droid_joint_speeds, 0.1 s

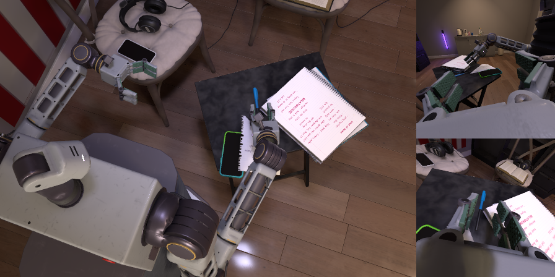R joints -19 3 16 125 41 -60 141, 516 -291 747, 77 32 -55, 39 -92 1, 42. L joints 4 27 -12 107 112 -81 119, 445 71 863, -14 -99 -7, -96 12 26, 112. Torso joints 253. Camera -43 -397 2085, 29 17 -94, 33 -94 -7

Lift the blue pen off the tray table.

[0.04, 0.01, -0.02, -0.02, -0.04, -0.06, 0.05, 0.63, 0.01, 0.00, 0.00, 0.00, 0.00, 0.00, 0.01, 0.00, 0.000]
